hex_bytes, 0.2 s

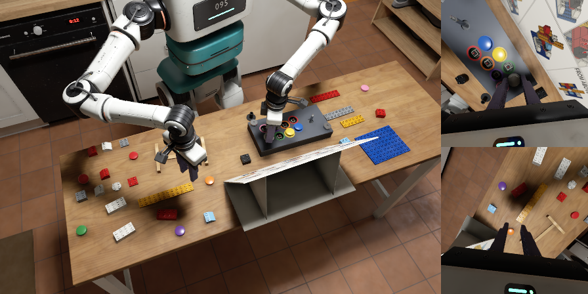R -103 892 500, 0 100 0, -72 0 70, 34. L 173 983 710, 0 100 0, -13 0 -99, 37. Base. Camera 1046, -1 83 55, 100 1 0

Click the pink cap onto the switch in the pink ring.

800800800800800800BC28217DE703800800800A43800800800
